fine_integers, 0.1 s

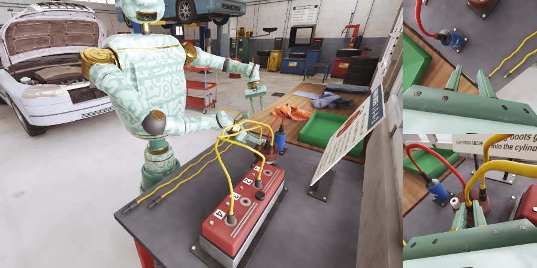R 536 172 148, 66 55 -51, 64 -77 2, 15. L 431 387 215, 28 0 -96, -87 -42 -25, 34. Base. Camera 819 -580 588, -57 68 -46, 78 63 -2
53593,17219,14817,-23262,-8610,-13351,1513,43090,38708,21521,-25013,15978,-3500,3443,0,0,0

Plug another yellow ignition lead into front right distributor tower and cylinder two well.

53631,17240,13474,-23387,-8648,-13163,45,43215,38798,21433,-25025,15983,-3495,3443,6,-10,1
